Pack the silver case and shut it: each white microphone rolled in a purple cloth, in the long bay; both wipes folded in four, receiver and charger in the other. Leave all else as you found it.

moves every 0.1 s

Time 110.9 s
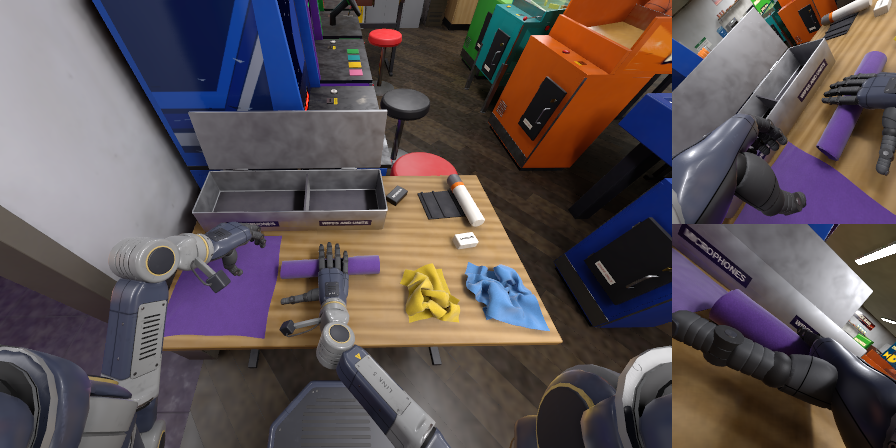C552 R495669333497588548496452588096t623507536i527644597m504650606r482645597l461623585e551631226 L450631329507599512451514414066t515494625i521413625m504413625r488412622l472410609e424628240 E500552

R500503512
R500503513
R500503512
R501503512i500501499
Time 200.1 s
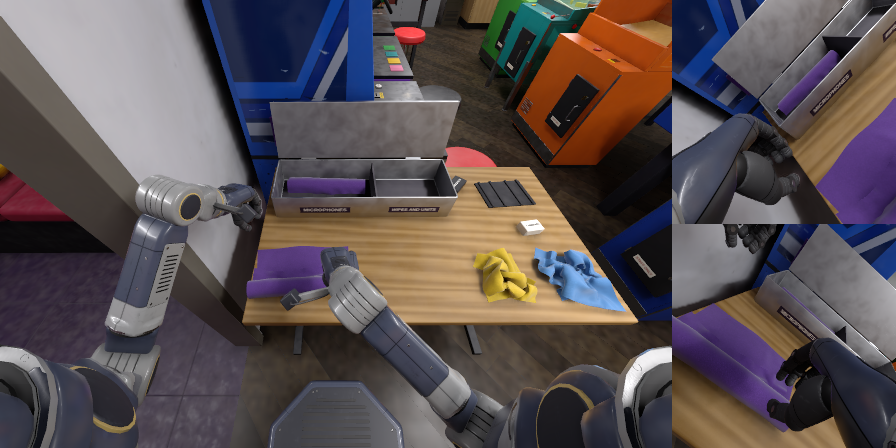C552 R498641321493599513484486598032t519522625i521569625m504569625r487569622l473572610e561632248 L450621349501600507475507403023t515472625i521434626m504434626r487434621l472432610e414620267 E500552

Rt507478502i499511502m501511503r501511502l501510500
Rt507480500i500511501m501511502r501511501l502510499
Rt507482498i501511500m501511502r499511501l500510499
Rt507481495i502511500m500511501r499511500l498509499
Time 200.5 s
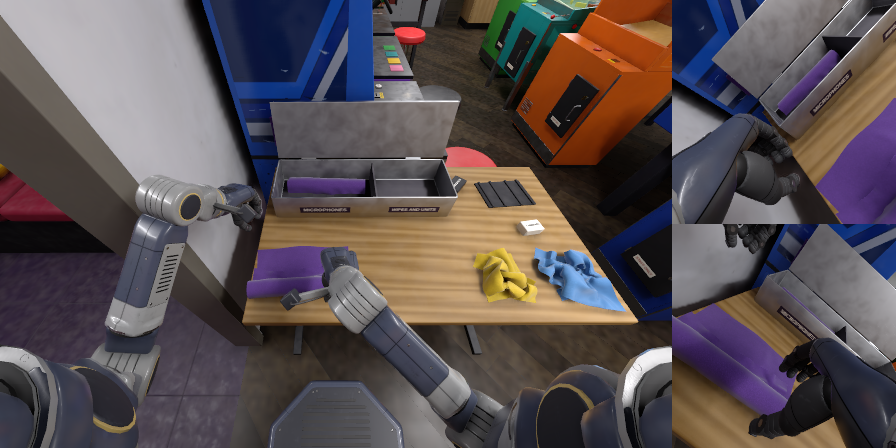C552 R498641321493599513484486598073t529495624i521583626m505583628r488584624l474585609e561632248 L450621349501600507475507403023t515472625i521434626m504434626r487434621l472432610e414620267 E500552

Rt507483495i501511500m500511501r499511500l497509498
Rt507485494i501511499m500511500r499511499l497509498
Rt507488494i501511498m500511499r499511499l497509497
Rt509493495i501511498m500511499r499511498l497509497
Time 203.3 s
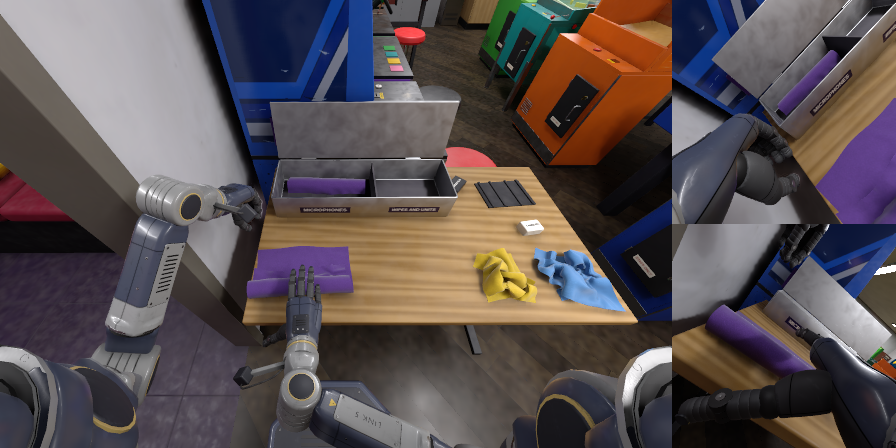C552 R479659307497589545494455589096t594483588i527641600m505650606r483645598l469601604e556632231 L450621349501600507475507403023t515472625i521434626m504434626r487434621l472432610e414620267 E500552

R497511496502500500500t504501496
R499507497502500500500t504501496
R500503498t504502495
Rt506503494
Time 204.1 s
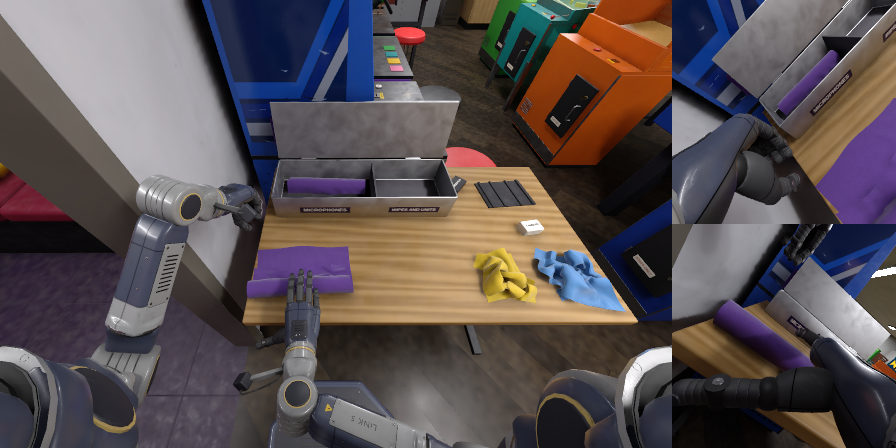C552 R478662306497588547494453588096t606489576i527641600m505650606r483645598l471601604e556632232 L450621349501600507475507403023t515472625i521434626m504434626r487434621l472432610e414620267 E500552

Rt504501494l499503498
Rt503501494l497503498
Rt505503492l497503498
Rl498503498
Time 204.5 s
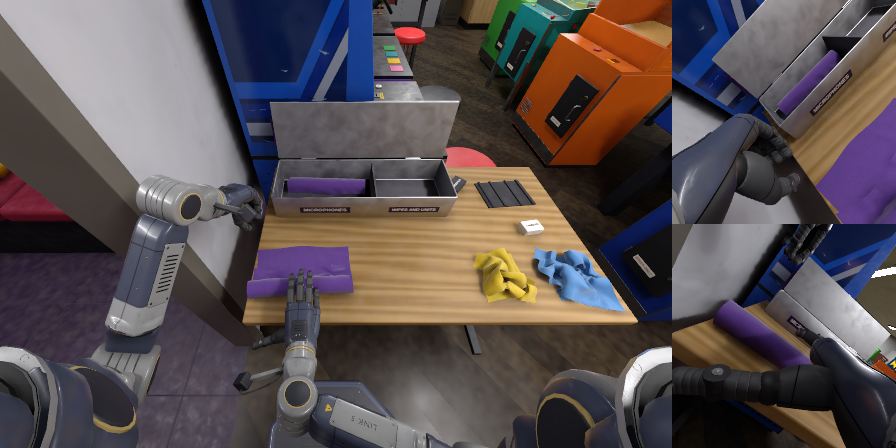C552 R478662306497588547494453588096t611491568i527641600m505650606r483645598l469602603e556632232 L450621349501600507475507403023t515472625i521434626m504434626r487434621l472432610e414620267 E500552

Rt504503494l499503498
Rt504502490l499503498
Rt504502489l499504498
Rt504501488l499504498
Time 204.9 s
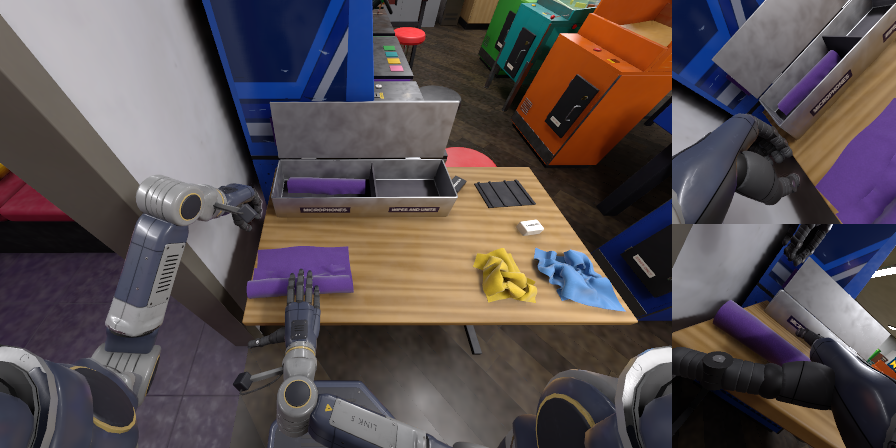C552 R478662306497588547494453588096t617498555i527641600m505650606r483645598l468607600e556632232 L450621349501600507475507403023t515472625i521434626m504434626r487434621l472432610e414620267 E500552

Rt503503492l499504498
Rt502503493l499503498
Rt503504491l498503498
Rt502503494l500504497
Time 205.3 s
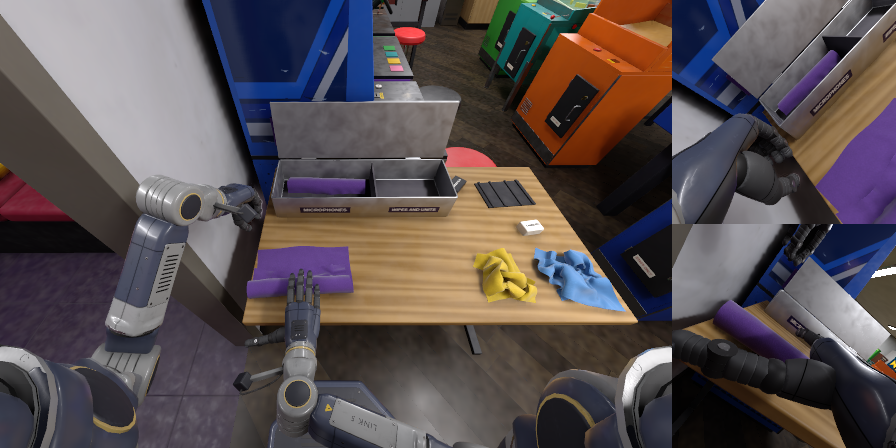C552 R478662306497588547494453588096t621505546i527641600m505650606r483645598l466611597e556632232 L450621349501600507475507403023t515472625i521434626m504434626r487434621l472432610e414620267 E500552

Rt501502494l499503497
Rt501501490l499503497
Rl498503497
Rt501501496l499503497
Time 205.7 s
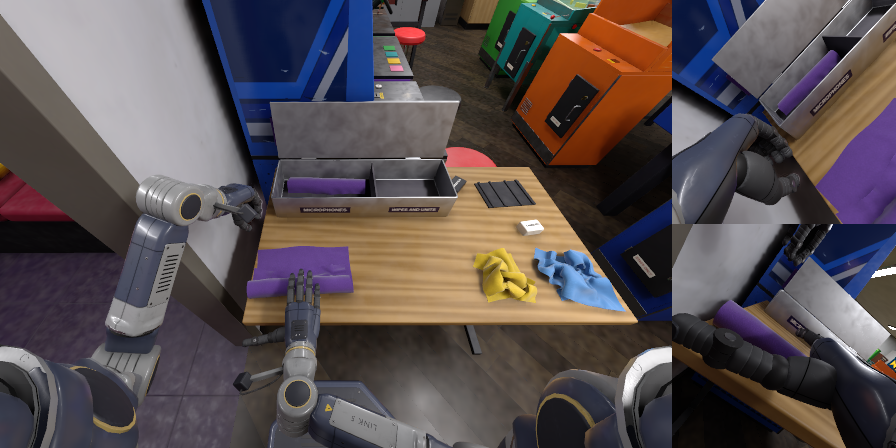C552 R478662306497588547494453588096t623507536i527641600m505650606r483645598l465613596e556632232 L450621349501600507475507403023t515472625i521434626m504434626r487434621l472432610e414620267 E500552

Rt501501498
Rl499503497
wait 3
Rt500502501
Rt497527514i500501499
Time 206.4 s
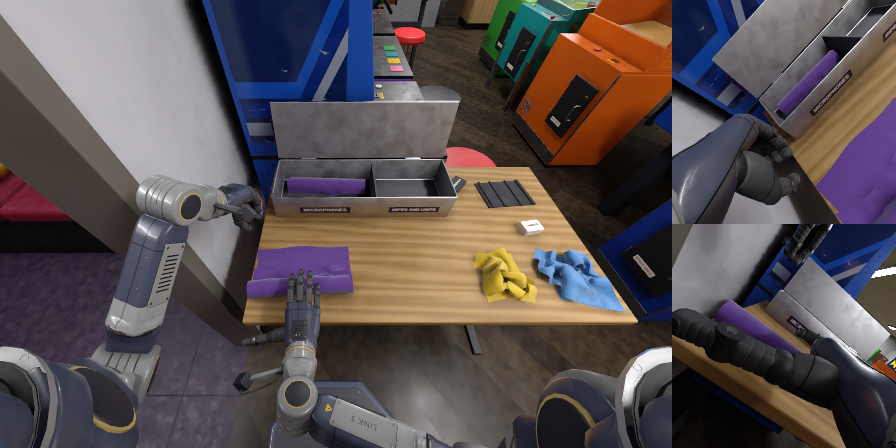C552 R478662306497588547494453588096t623509535i527641600m505650606r483645598l465613596e556632232 L450621349501600507475507403023t515472625i521434626m504434626r487434621l472432610e414620267 E500552

Rt481559528i500502498m500502498l498505496
Rt453578533i500502497m500503497l498504496
Rt435569525i500502497m500503497l497506494
Ri500501498l497507492
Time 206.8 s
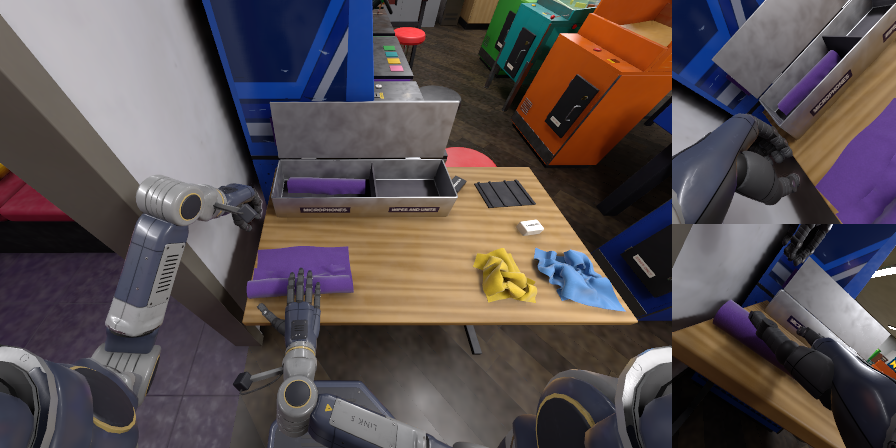C552 R478662306497588547494453588046t585587571i527643598m505652603r483645598l463616594e556632232 L450621349501600507475507403023t515472625i521434626m504434626r487434621l472432610e414620267 E500552

Rt471517503l497506494
Rl498504495
hold
Rt521488500i499497504m500497503l500502497
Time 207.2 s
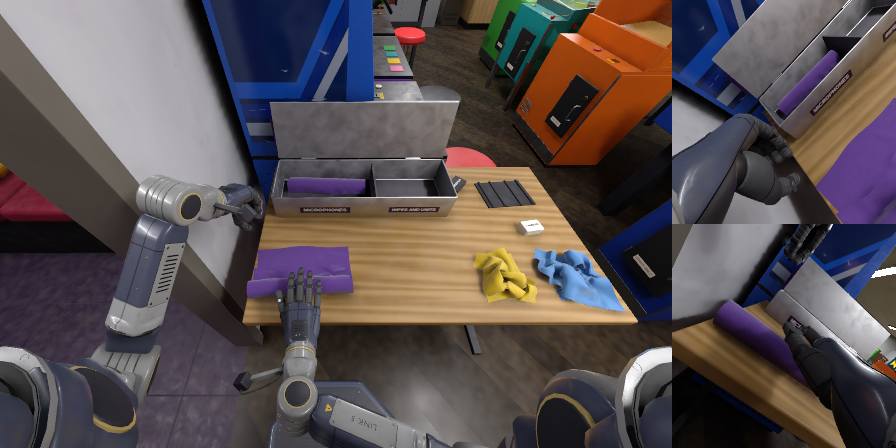C552 R478662306497588547494453588029t556604574i527643597m505653602r483645598l460621587e556632232 L450621349501600507475507403023t515472625i521434626m504434626r487434621l472432610e414620267 E500552

Rt523489497
Rt522488496m500497503
Rt519487495
Rt515488496
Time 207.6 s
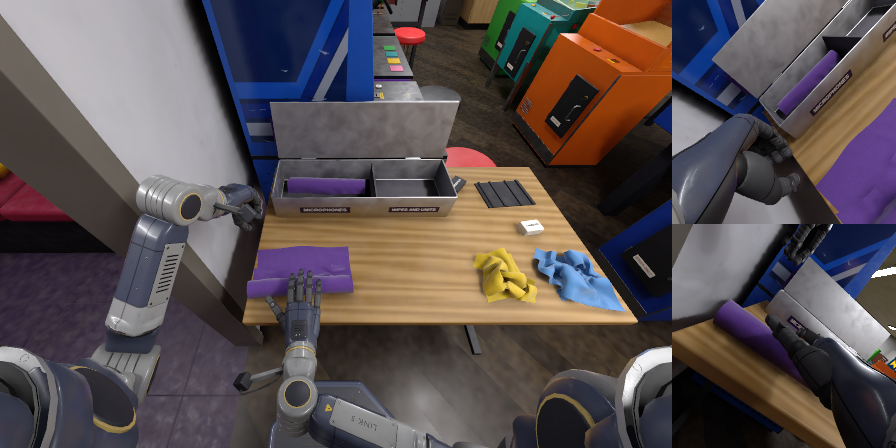C552 R478662306497588547494453588041t583589571i526640601m505650606r483645598l460623585e556632232 L450621349501600507475507403023t515472625i521434626m504434626r487434621l472432610e414620267 E500552

Rt513489496
Rt514486495
Rt515483494
Rt513483494
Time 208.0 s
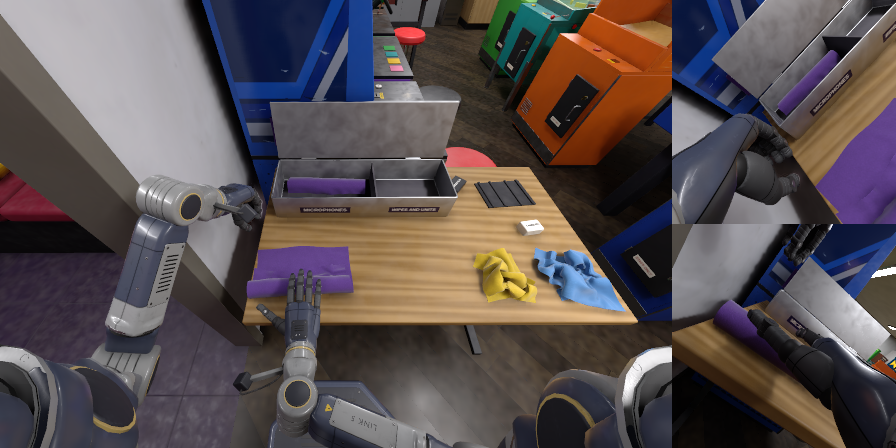C552 R478662306497588547494453588057t601573565i526640601m505650606r483645598l460623585e556632232 L450621349501600507475507403023t515472625i521434626m504434626r487434621l472432610e414620267 E500552

Rt512483493
Rt511482492
Rt510481491
Rt508480491
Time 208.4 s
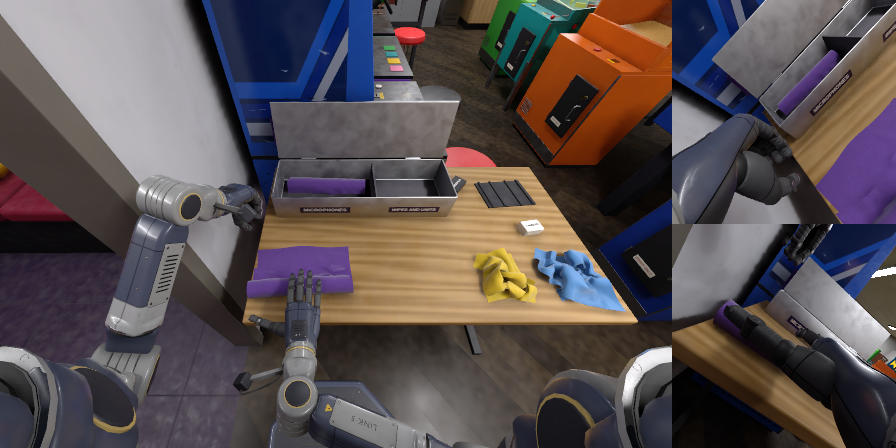C552 R478662306497588547494453588079t615551556i526640601m505650606r483645598l460623585e556632232 L450621349501600507475507403023t515472625i521434626m504434626r487434621l472432610e414620267 E500552

R500501499t506480491
R500503499t505480491
R501505499t504479490
R501507499t502479489
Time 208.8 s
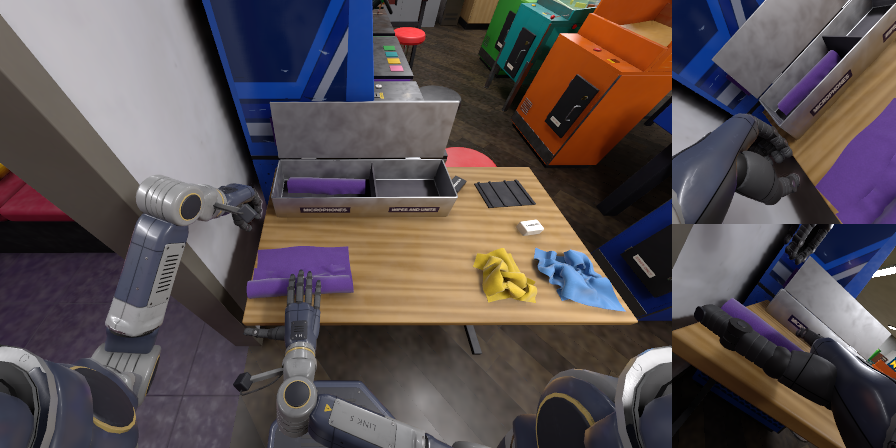C552 R478663306497588547494453588096t623526545i526640601m505650606r483645598l460623585e556632232 L450621349501600507475507403023t515472625i521434626m504434626r487434621l472432610e414620267 E500552

R501509499t501482490
R501508500
R501506500t500494497
R501505499
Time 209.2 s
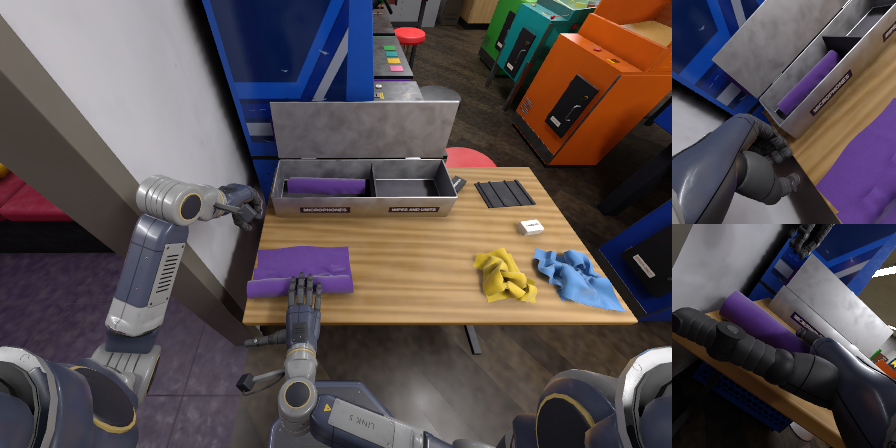C552 R478667307497588547494453588096t623510536i526641600m505650606r483645598l460623585e556632233 L450621349501600507475507403023t515472625i521434626m504434626r487434621l472432610e414620267 E500552

hold
hold
R501501499
Ri501497504
Ri501495506
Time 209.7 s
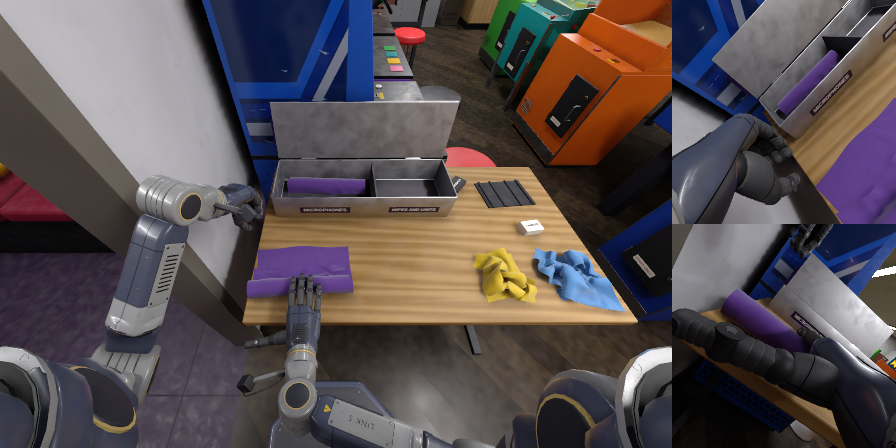C552 R478667307497588547494453588096t623508535i526642598m505650606r483645598l460623585e556632233 L450621349501600507475507403023t515472625i521434626m504434626r487434621l472432610e414620267 E500552

hold
Ri501498502
Ri501502497
R500501501499500500500i501503496
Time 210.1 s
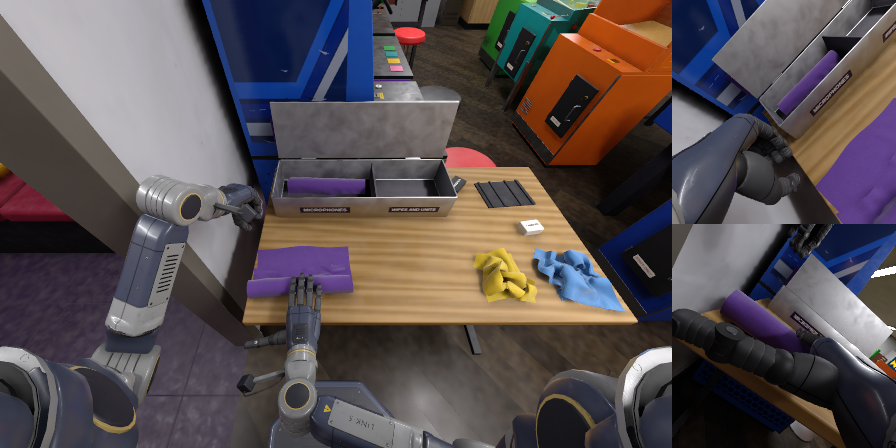C552 R478667307497588548494452588096t623508535i526642599m505650606r483645598l460623585e556632233 L450621349501600507475507403023t515472625i521434626m504434626r487434621l472432610e414620267 E500552

R500502504i501503496
R501502508i501503496
R500501510i500502497
R500501512i500501498
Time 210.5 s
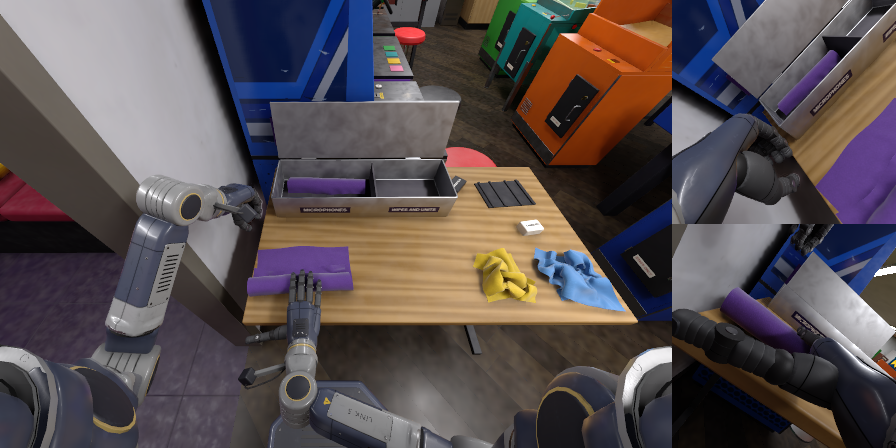C552 R478668310497588547494453588096t623508535i527644596m505650606r483645598l460623585e555632234 L450621349501600507475507403023t515472625i521434626m504434626r487434621l472432610e414620267 E500552

R500501512i500500499
R500502512i500501499
R500502512i500503496
R500502512
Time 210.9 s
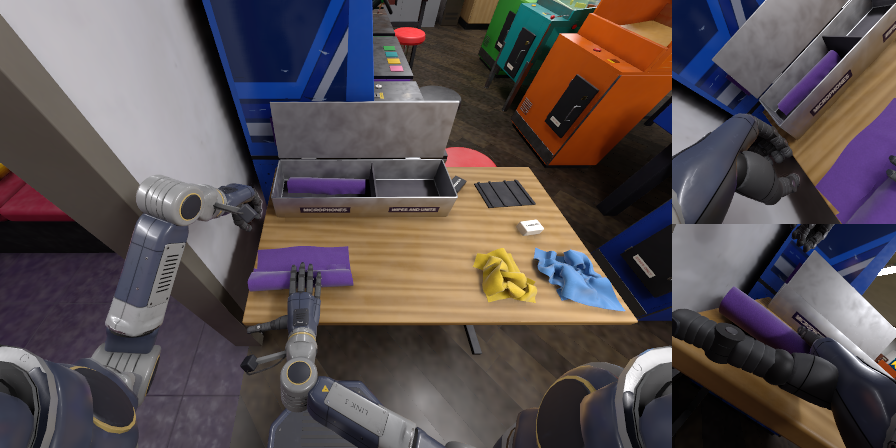C552 R478668316497588547494453588096t623508535i527645596m505650606r483645598l460624584e551632231 L450621349501600507475507403023t515472625i521434626m504434626r487434621l472432610e414620267 E500552

R499502513i499500500
R499501513i500498502
R500501512
R500502512
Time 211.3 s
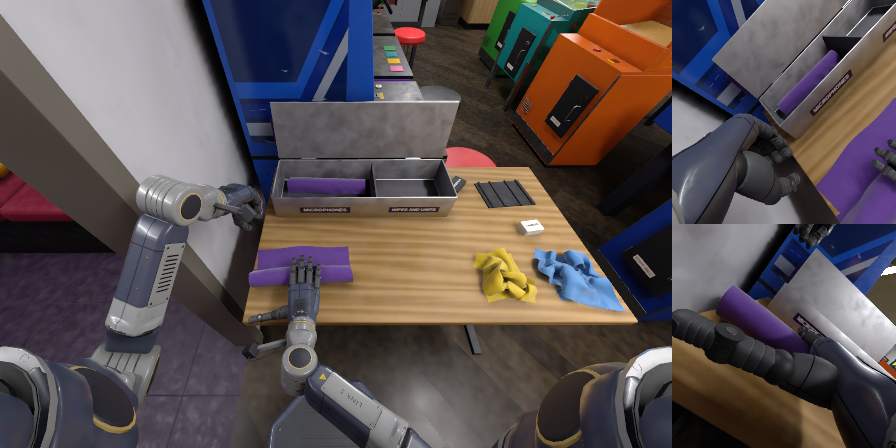C552 R477669321497588547494453588096t623508535i526644596m505650606r483645598l460623584e546631229 L450621349501600507475507403023t515472625i521434626m504434626r487434621l472432610e414620267 E500552

R500503512i501501499
R500503512
R500503513
R500502513i500498502
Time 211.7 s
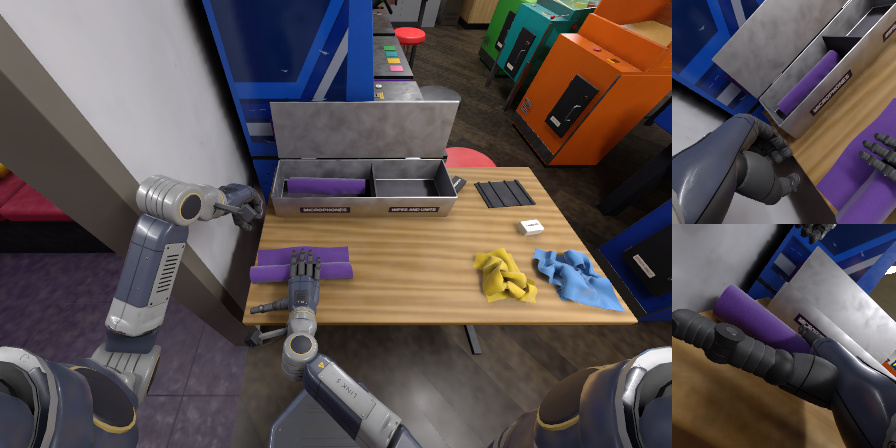C552 R477669327497588547494453588096t623508535i527646594m505650606r483645598l461623585e540630229 L450621349501600507475507403023t515472625i521434626m504434626r487434621l472432610e414620267 E500552

R500501512i500497503
R500501512i499496504
R500501512i499497504
R500501512
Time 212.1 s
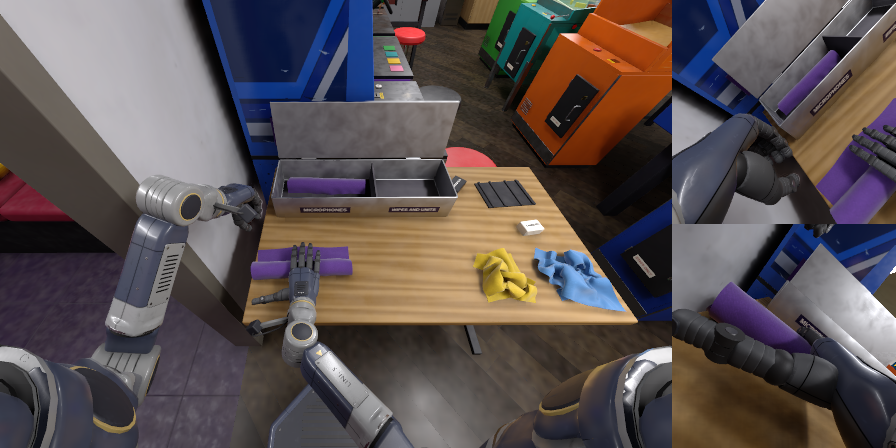C552 R476670333497588547494453588096t623508535i526642599m505650606r483645598l460623585e535629229 L450621349501600507475507403023t515472625i521434626m504434626r487434621l472432610e414620267 E500552

R500501512
R501502512i501500500
R501502512i501502497
R500501512i501503496
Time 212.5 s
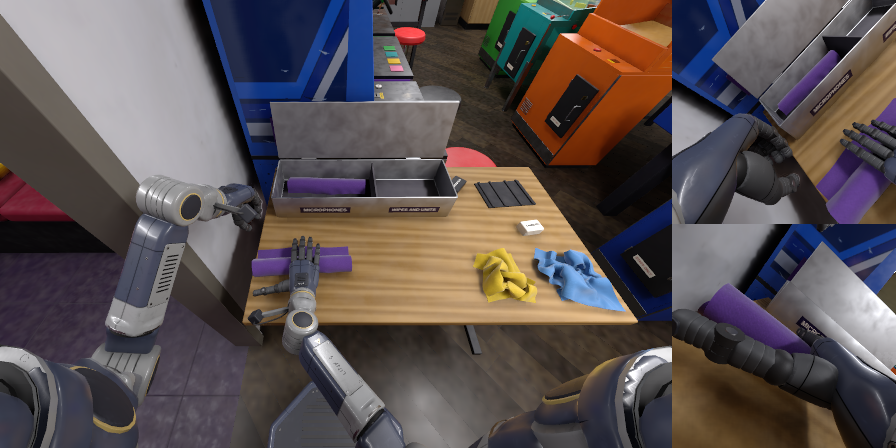C552 R476670339497588547494453588096t623508535i526642599m505650606r483645598l461623585e529627231 L450621349501600507475507403023t515472625i521434626m504434626r487434621l472432610e414620267 E500552

R501501512
R501501511i500502497
R500500510i500501498
R500500508
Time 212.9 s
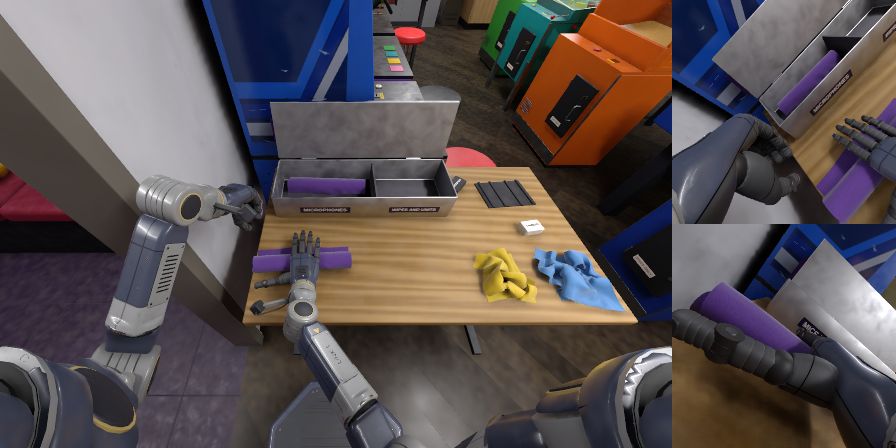C552 R476670344498588547494453588096t623508535i526642599m505650606r483645598l460623585e525626234 L450621349501600507475507403023t515472625i521434626m504434626r487434621l472432610e414620267 E500552

R501500505
R501500502
hold
hold
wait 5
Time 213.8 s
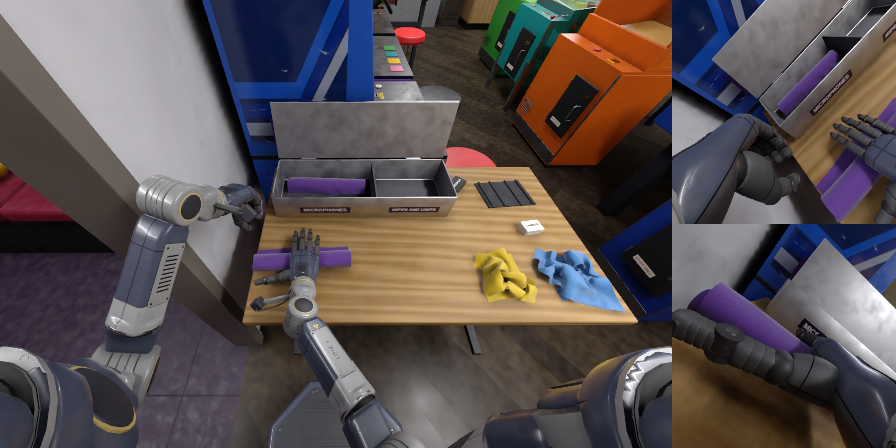C552 R476670346497588547494453588096t623507535i526641600m505650606r483645598l460623585e524626235 L450621349501600507475507403023t515472625i521434626m504434626r487434621l472432610e414620267 E500552

R501495499
R501490499
R501486497
R501485494e503501495
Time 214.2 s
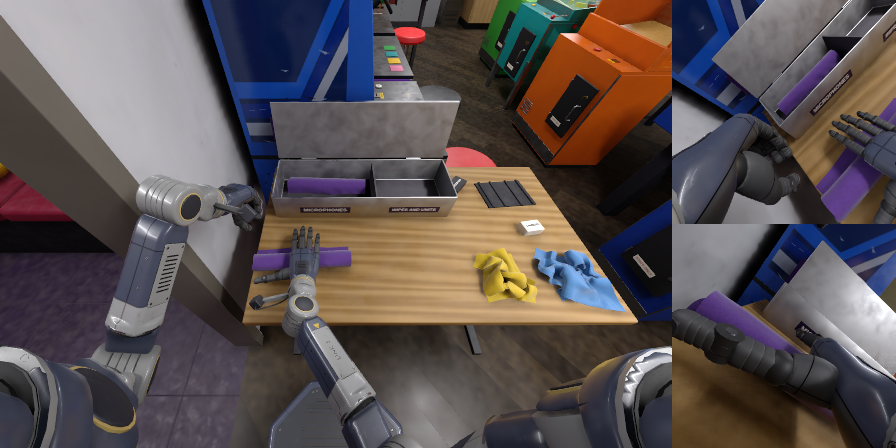C552 R476667345497588547494453588096t623507535i526641600m505650606r483645598l460623585e524625233 L450621349502600507475507403023t515472625i521434626m504434626r487434621l472432610e414620267 E500552

R501486488e509503493
R502489482
R503493479
R503497478
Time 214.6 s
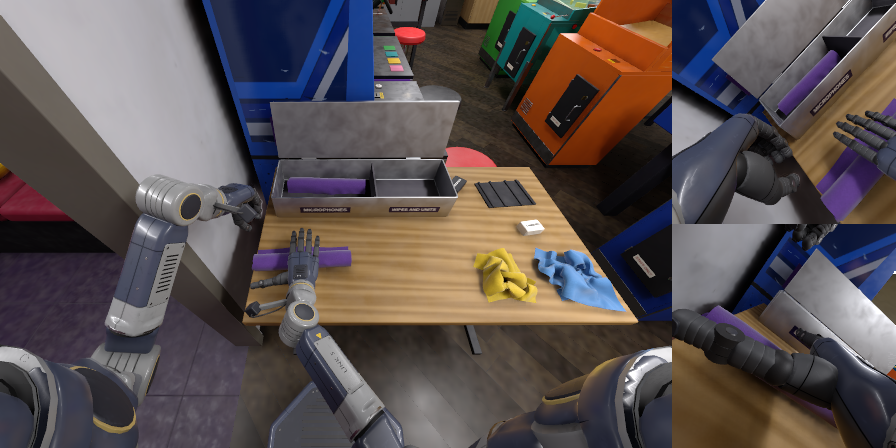C552 R476662339497588547494453588096t623507535i526641600m505650606r483645598l460623585e529627229 L450621349502600507475507403023t515472625i521434626m504434626r487434621l472432610e414620267 E500552

R502500478
R502501478
R502502479
R502503481
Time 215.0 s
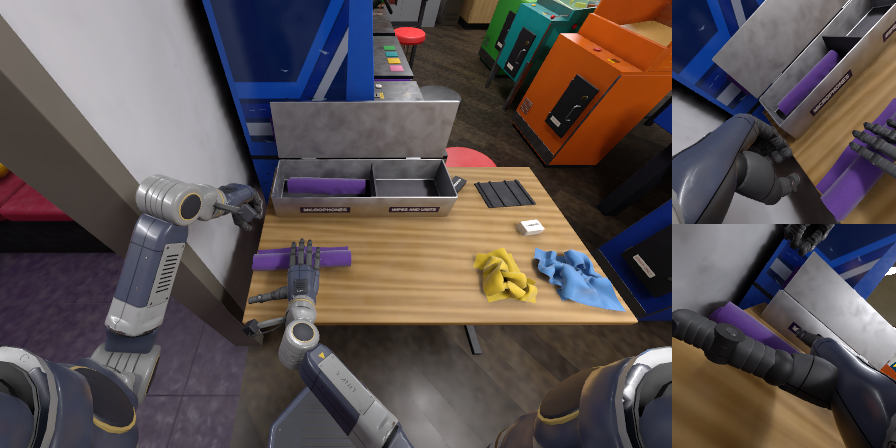C552 R477663329497588547494453588096t623507535i526641600m505650606r483645598l460623585e537629227 L450621349502600507475507403023t515472625i521434626m504434626r487434621l472432610e414620267 E500552

R502506486
R501509491
R501509495
R501508497
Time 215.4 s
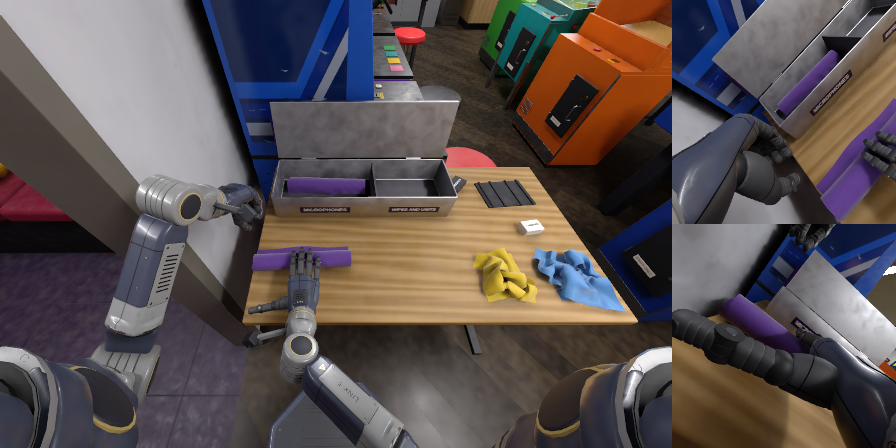C552 R477666325497588547494453588096t623507535i526641600m505650606r483645598l460623585e541630227 L450621349501600507475507403023t515472625i521434626m504434626r487434621l472432610e414620267 E500552

hold
Ri500503496
R501501499i500503496
Ri500502497
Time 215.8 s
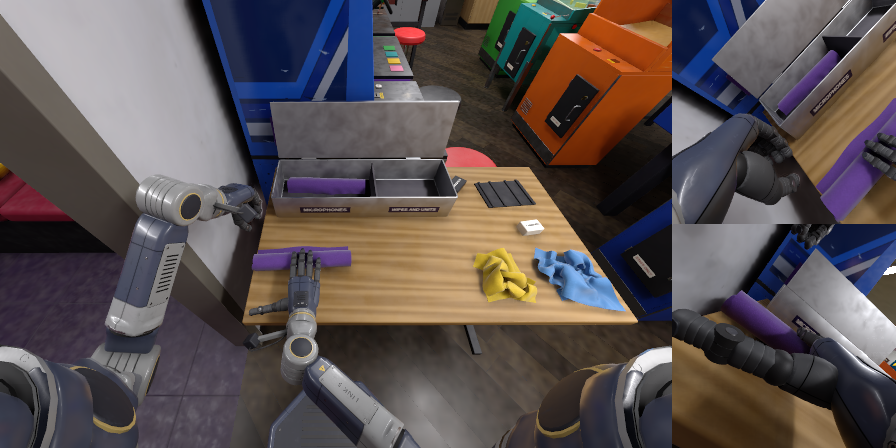C552 R477667325497588547494453588096t623507535i526643597m504651604r483645598l460623585e541630227 L450621349501600507475507403023t515472625i521434626m504434626r487434621l472432610e414620267 E500552

Ri500501499
hold
hold
Ri500499501
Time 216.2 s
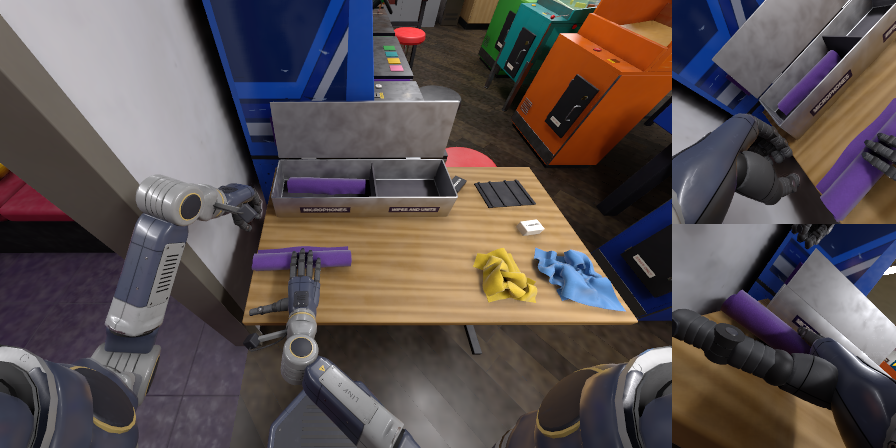C552 R477667325497588547494453588096t623507535i526644597m504651604r483645597l460623585e542630227 L450621349501600507475507403023t515472625i521434626m504434626r487434621l472432610e414620267 E500552

hold
Ri500498502
R500500502i500497503
R500501505
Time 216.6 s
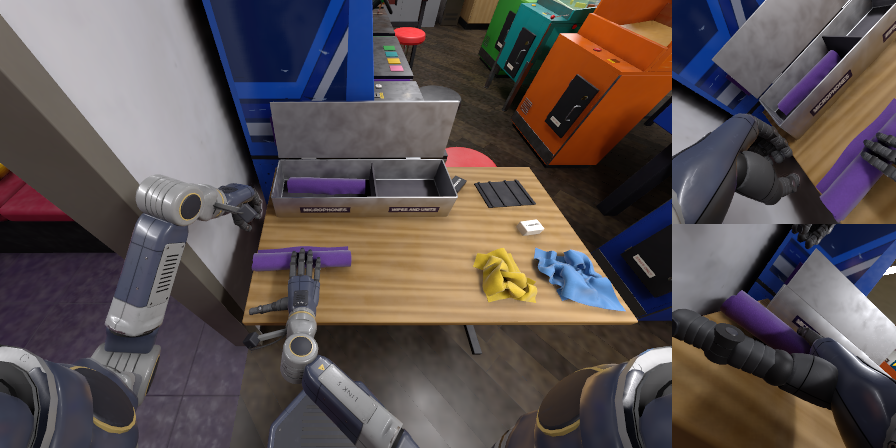C552 R477667326497588547494453588096t623507535i526643598m504651605r483645597l460623585e541630227 L450621349501600507475507403023t515472625i521434626m504434626r487434621l472432610e414620267 E500552

R500502508i500497504
R500502511i500494506
R500502512i500492508
R500502513i500493507
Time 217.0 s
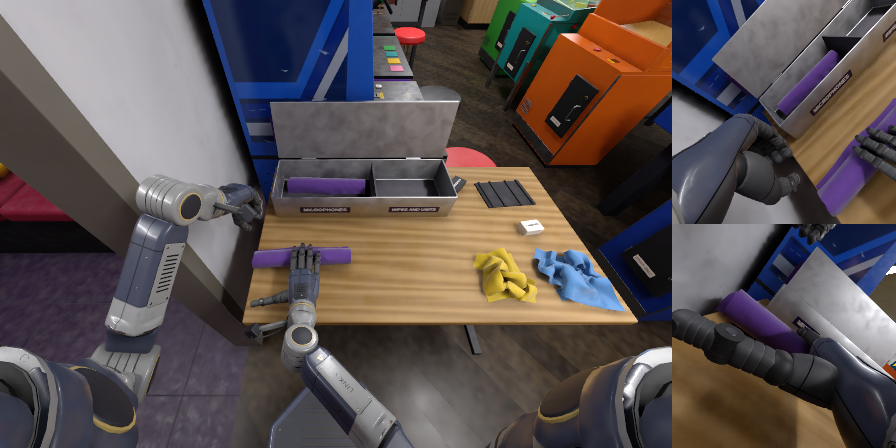C552 R477668331497588547494452588096t623507535i526641600m504650606r483645597l460623585e537629228 L450621349501600507475507403023t515472625i521434626m504434626r487434621l472432610e414620267 E500552

R500503513i500492508
R500503513
R500503513
R500504513i500495505
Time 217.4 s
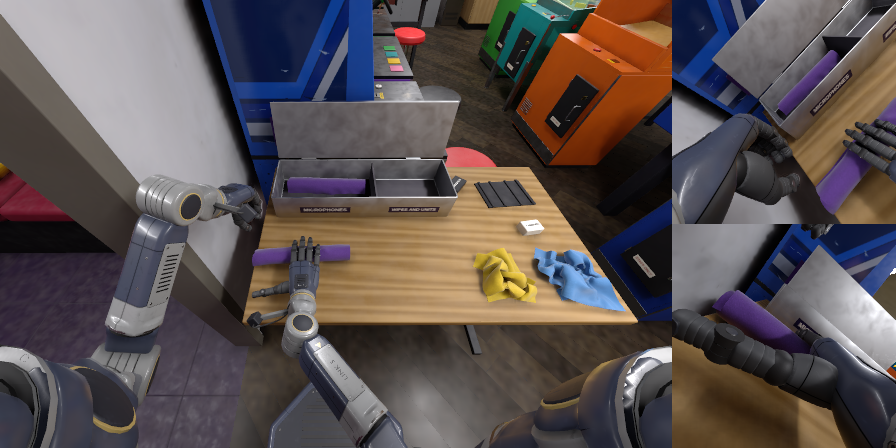C552 R476668336497588548494452588096t623507535i526639602m504650606r483645597l460623585e531628229 L450621349501600507475507403023t515472625i521434626m504434626r487434621l472432610e414620267 E500552

R500504512i499496503
R500504513i500499501
R500504513i500501499
R500503513
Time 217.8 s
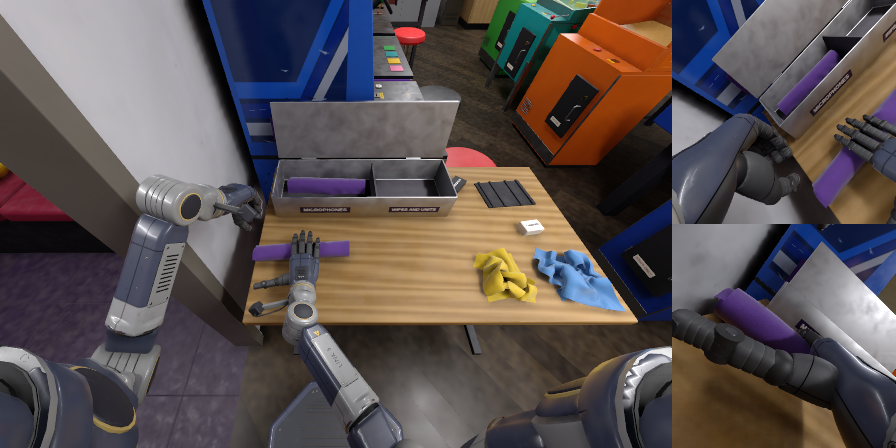C552 R476669343497588547494453588096t623507535i526640600m504650606r483645597l460624584e526626232 L450621349501600507475507403023t515472625i521434626m504434626r487434621l472432610e414620267 E500552

R500502513
R500502513
R500502513
R500502513
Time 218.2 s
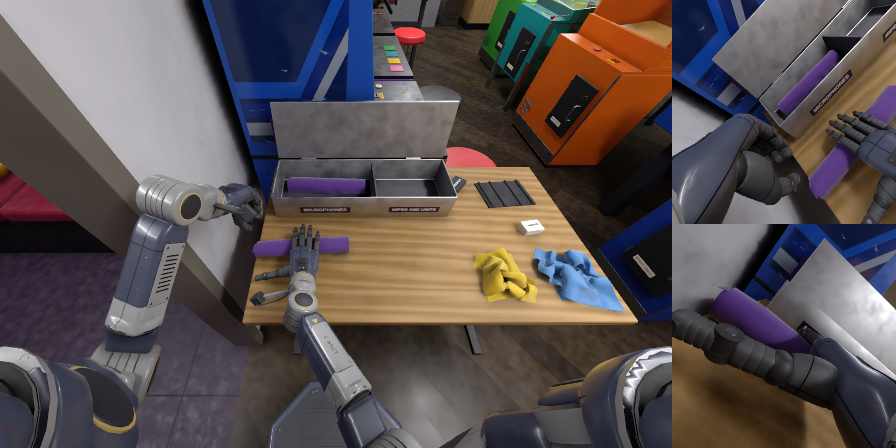C552 R475669349497588547494453588096t623507535i526641600m504650606r483645597l460623585e521625236 L450621349501600507475507403023t515472625i521434626m504434626r487434621l472432610e414620267 E500552

R500502513
R500502512
R500502512
R501501511
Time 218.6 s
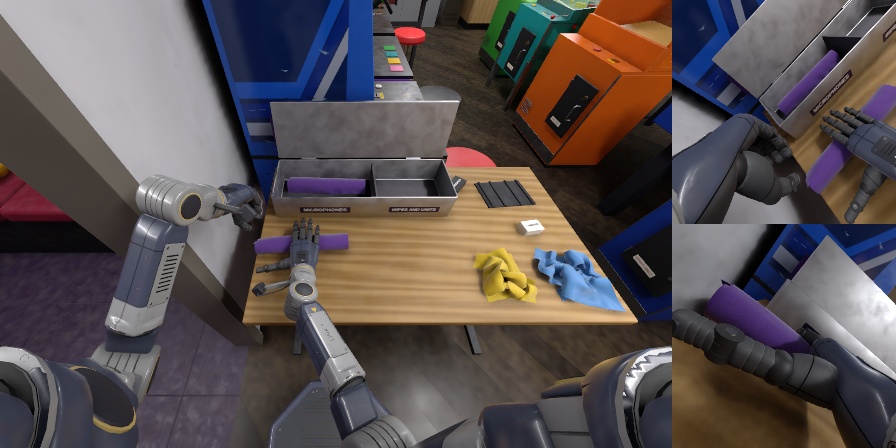C552 R475670355497588547494453588096t623507535i526640600m504650606r483645597l460623585e517623240 L450621349501600507475507403023t515472625i521434626m504434626r487434621l472432610e414620267 E500552

R501501508
R501501505
hold
R501500500
hold
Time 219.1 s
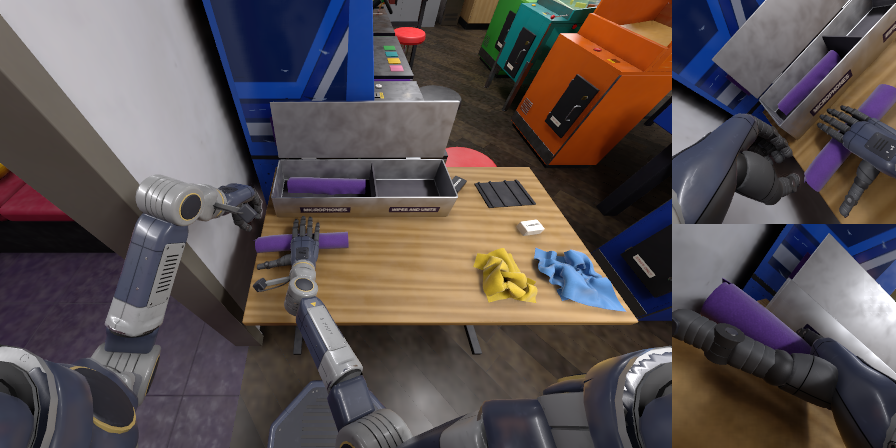C552 R475670357497588547494453588096t623507535i526640601m504650606r483645597l460623585e516622242 L450621349501600507475507403023t515472625i521434626m504434626r487434621l472432610e414620267 E500552

hold
R501493498
R501485497
R501478494e497498491
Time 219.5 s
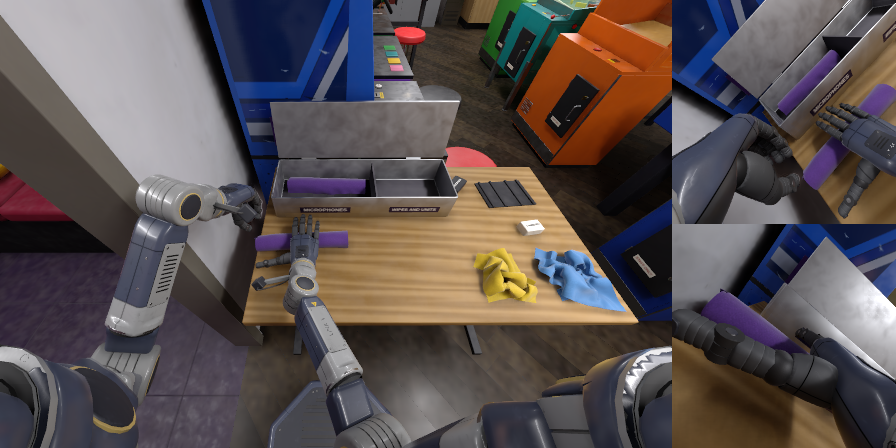C552 R475666356497588547494453588096t623507535i526640601m504650606r483645597l461623585e515622241 L450621349501600507475507403023t515472625i521434626m504434626r487434621l472432610e414620267 E500552

R503475489499500500500e499498487
R508476482
R512478475498500500500
R515481473
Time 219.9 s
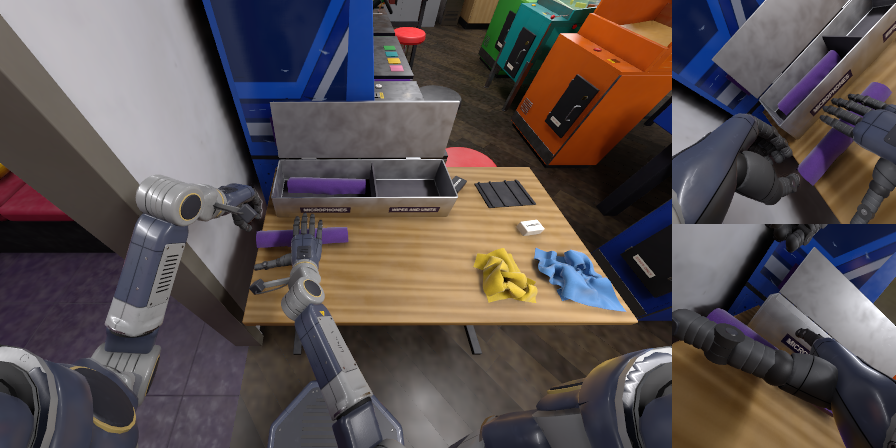C552 R479656348497589545494455589096t623507535i526640601m504650606r483645597l461623585e518622233 L450621349502600507475507403023t515472625i521434626m504434626r487434621l472432610e414620267 E500552

R517483473498500500500
R519486476497500500500
R520487478497500500500
R523488479497501499500
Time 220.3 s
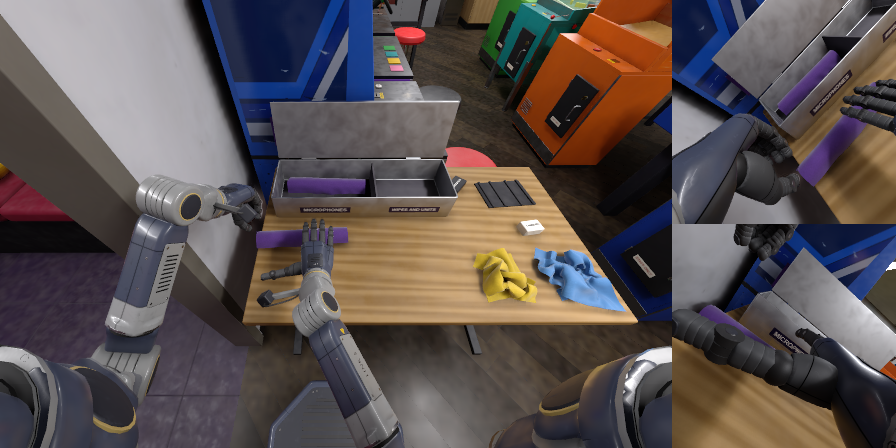C552 R487650338497591542494458590096t623507535i526640601m504650606r483645597l461623585e528625225 L450621349502600507475507403023t515472625i521434626m504434626r487434621l472432610e414620267 E500552

R525489479496501499500e527507492
R527490480496500499500e527506492
R530490481496500499500
R531490482496500500500
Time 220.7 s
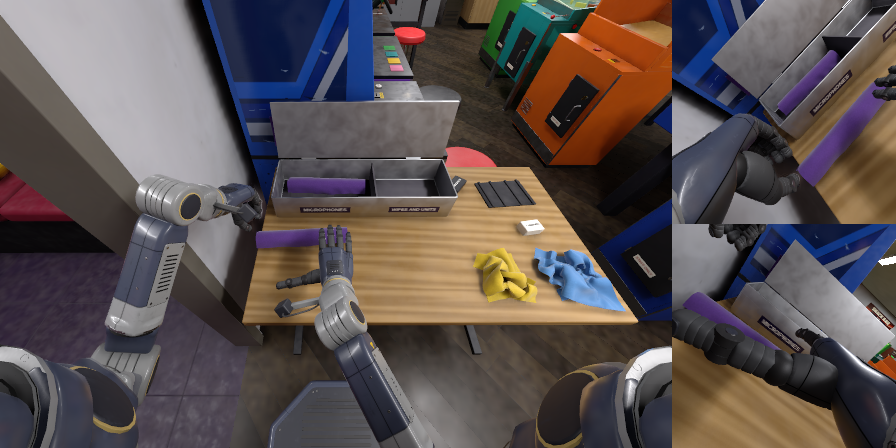C552 R498645329497593537494463593096t623507535i526640601m504650606r483645597l461623585e539627220 L450621349502600507475507403023t515472625i521434626m504434626r487434621l472432610e414620267 E500552

R531491484496501500500
R532492486496501499500
R532491489496500499500
R531491494496500499500
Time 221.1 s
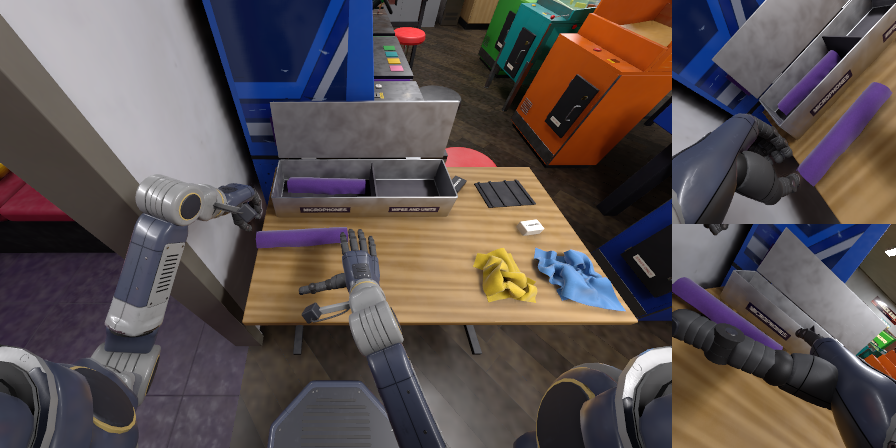C552 R512642324498595532493468594096t623507535i526640601m504650606r483645597l461623585e541625213 L450621349502600507475507403023t515472625i521434626m504434626r487434621l472432610e414620267 E500552

R530491498496501500500
R529491501495502500500
R529491503495502499500
R530491505495502499500
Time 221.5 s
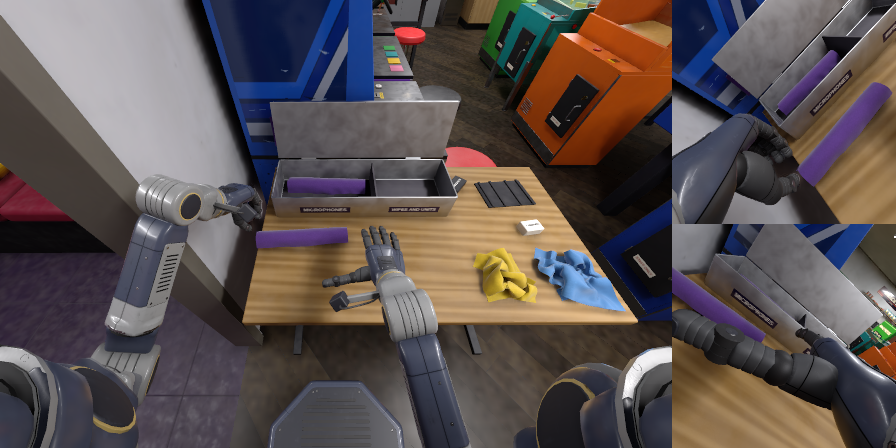C552 R524638325499597525495475597096t623507535i526640601m504650606r483645597l461623585e543626216 L450621349501600507475507403023t515472625i521434626m504434626r487434621l472432610e414620267 E500552

R530491507494502500500
R530491510494502500500
R529491512495502500500
R530491515495502500500
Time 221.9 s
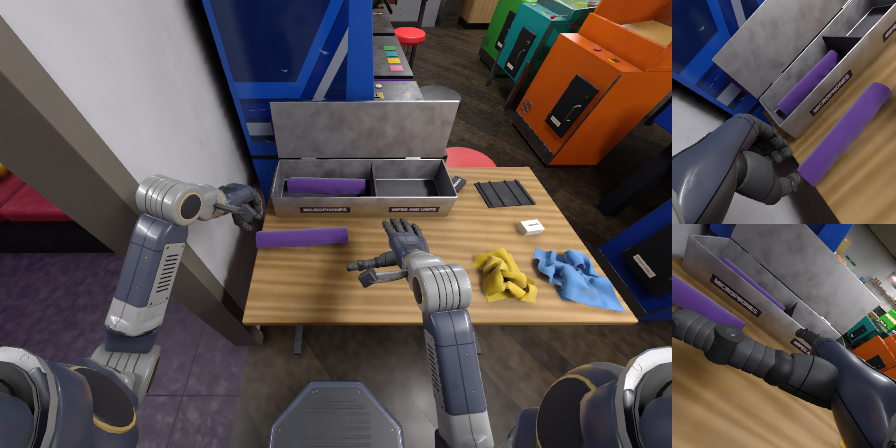C552 R537634329499598517498483598096t623507535i526640601m504649606r483645597l461623585e548631229 L450621349501600507475507403023t515472625i521434626m504434626r487434621l472432610e414620267 E500552

R530492517494501500500
R527492517495501499500
R523493516496502499500
R518495512497502500500
